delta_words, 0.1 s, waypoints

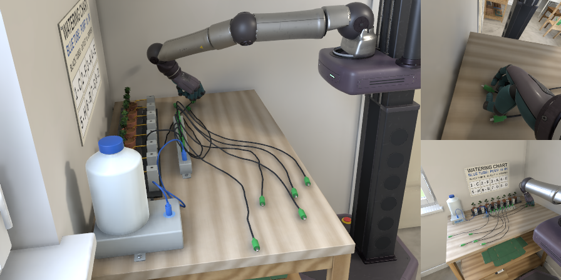R -105 610 1611, -6 91 40, 97 15 -19, 11, tips 17 29 106, 17 65 108, 6 44 74, -10 40 66, -21 39 59. Base. Camera 1493, -2 44 90, 100 5 0

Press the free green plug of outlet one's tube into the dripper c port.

R right 9 down 25 away 2 tipnear 1 cw 6 tipright 3 close 6t500503500i501494500m500500500r500500500l500500500 B500500500
